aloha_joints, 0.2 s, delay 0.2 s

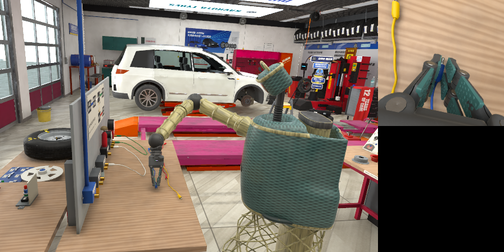R joints 110 31 63 110 121 47 -45, 650 59 38, -13 45 -88, 96 29 1, 12. Torso joints 515. Base. Camera 359 1366 725, 10 -96 -26, -99 -11 6
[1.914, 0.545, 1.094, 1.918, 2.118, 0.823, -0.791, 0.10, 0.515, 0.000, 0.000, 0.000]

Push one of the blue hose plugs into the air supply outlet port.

[2.029, 0.478, 1.058, 1.935, 2.087, 0.721, -0.456, 0.00, 0.515, 0.000, 0.000, 0.000]
